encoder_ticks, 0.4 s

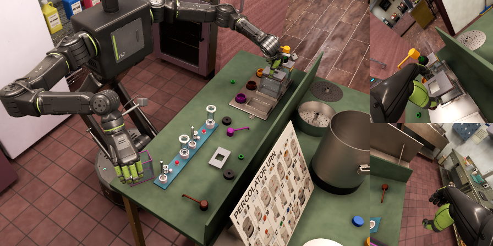R joints 107 67 -96 98 -112 76 -126, 541 -397 264, 1 0 -100, 93 -37 1, 50, tips 15 14 124, 21 79 125, 4 80 125, -12 80 122, -27 82 109. L joints 80 45 -79 66 48 -107 111, 560 453 141, -2 0 -100, 11 -99 -1, 52, tips 15 -13 125, 24 -80 125, 6 -80 125, -10 -42 56, -22 -42 51. Torso joints 396. Base. Camera 1033 -721 1066, -45 52 -73, 76 65 -1
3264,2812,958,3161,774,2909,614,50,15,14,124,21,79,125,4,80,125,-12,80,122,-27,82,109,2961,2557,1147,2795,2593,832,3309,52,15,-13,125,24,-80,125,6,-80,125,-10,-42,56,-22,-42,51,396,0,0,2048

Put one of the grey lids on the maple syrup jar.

3264,2812,958,3161,774,2909,614,51,15,15,124,21,80,125,4,79,125,-12,81,122,-27,82,109,2955,2557,1147,2795,2592,835,3313,37,16,-23,124,23,-75,125,6,-75,124,-11,-42,57,-21,-41,51,396,0,0,2048
